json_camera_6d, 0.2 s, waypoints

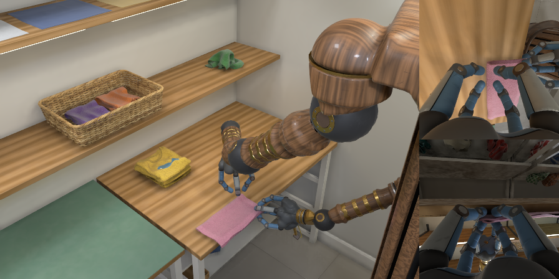R 215 295 1700, -76 -3 65, -61 -31 -73, 21, tips 0 -21 179, 21 0 179, 0 19 179, -19 0 179. L 120 211 1742, 13 88 46, 99 -12 -5, 35, tips 0 27 179, 27 0 179, 0 -27 179, -27 0 179. Base. Camera 1196, -3 -83 -55
{"right": {"position": [0.215, 0.295, 1.700], "rotation": [-0.217, 0.952, -0.217, -0.613, -0.306, -0.728], "gripper": 0.021, "thumb": [0.000, -0.021, 0.179], "index": [0.021, 0.000, 0.179], "middle": [0.000, 0.019, 0.179], "ring": [-0.019, 0.000, 0.179]}, "left": {"position": [0.120, 0.211, 1.742], "rotation": [-0.009, -0.467, 0.884, 0.992, -0.118, -0.052], "gripper": 0.035, "thumb": [0.000, 0.027, 0.179], "index": [0.027, 0.000, 0.179], "middle": [0.000, -0.027, 0.179], "ring": [-0.027, 0.000, 0.179]}, "base": [0.000, 0.000, 0.000]}

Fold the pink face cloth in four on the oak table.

{"right": {"position": [0.213, 0.292, 1.700], "rotation": [-0.219, 0.952, -0.214, -0.609, -0.305, -0.732], "gripper": 0.002, "thumb": [0.000, -0.018, 0.178], "index": [0.017, 0.000, 0.179], "middle": [0.000, 0.013, 0.179], "ring": [-0.013, 0.000, 0.179]}, "left": {"position": [0.120, 0.212, 1.742], "rotation": [-0.009, -0.467, 0.884, 0.992, -0.118, -0.052], "gripper": 0.035, "thumb": [0.000, 0.028, 0.179], "index": [0.028, 0.000, 0.179], "middle": [0.000, -0.027, 0.179], "ring": [-0.028, 0.000, 0.179]}, "base": [0.000, 0.000, 0.000]}
